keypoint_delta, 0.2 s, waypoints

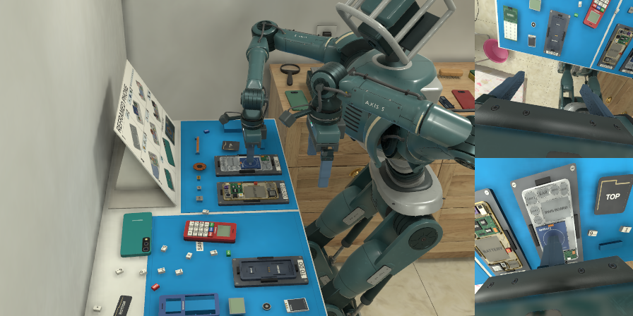R 69 996 1430, 0 100 0, -9 0 100, 0. L 197 712 1001, 0 100 0, -8 0 100, 110. Base. Camera 1032, 2 57 82, 100 -3 0

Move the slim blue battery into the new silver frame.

R500505500500500496500500504 B500500500
